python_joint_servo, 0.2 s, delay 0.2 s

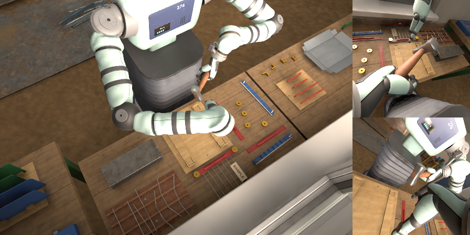R joints 71 32 -51 83 147 -119 -47, 442 -42 193, 1 6 -100, -85 52 2, 56, tips 13 -10 103, 10 79 106, 5 37 62. L joints 42 48 -49 145 86 -91 143, 263 19 192, -49 -69 -53, -76 4 65, 0, tips 30 -56 85, 17 -35 54, 4 -34 53. Torso joints 228. Base. Camera 710 -349 1001, -36 22 -90, 52 85 0
right.servo_j([1.243, 0.567, -0.895, 1.446, 2.559, -2.076, -0.812])
right.gripper.move(0.056)
right.move_thumb(0.013, -0.010, 0.103)
right.move_index(0.010, 0.079, 0.106)
right.move_middle(0.005, 0.037, 0.062)
left.servo_j([0.729, 0.834, -0.848, 2.531, 1.497, -1.581, 2.489])
left.gripper.move(0.000)
left.move_thumb(0.030, -0.056, 0.085)
left.move_index(0.017, -0.035, 0.054)
left.move_middle(0.004, -0.034, 0.053)
torso.move(0.228)
base.move(0.000, 0.000, 0.000)

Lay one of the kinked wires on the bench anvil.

right.servo_j([1.207, 0.463, -0.663, 1.375, 2.049, -2.072, -0.190])
right.gripper.move(0.060)
right.move_thumb(0.012, -0.010, 0.103)
right.move_index(0.013, 0.088, 0.104)
left.servo_j([0.750, 0.827, -0.854, 2.517, 1.528, -1.581, 2.426])
left.move_thumb(0.028, -0.060, 0.082)
left.move_index(0.016, -0.040, 0.044)
left.move_middle(0.004, -0.036, 0.047)
torso.move(0.227)
